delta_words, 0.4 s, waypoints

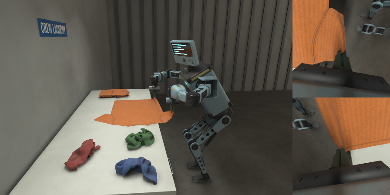R 80 652 2136, 0 100 -1, -100 0 -7, 4. L 218 635 1635, 0 100 0, 100 0 6, 4. Base. Camera 1489, -1 29 96, 100 2 0

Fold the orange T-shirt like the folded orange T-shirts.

R left 12 up 14 open 2 L left 27 up 43 near 2 tipaway 0 open 2
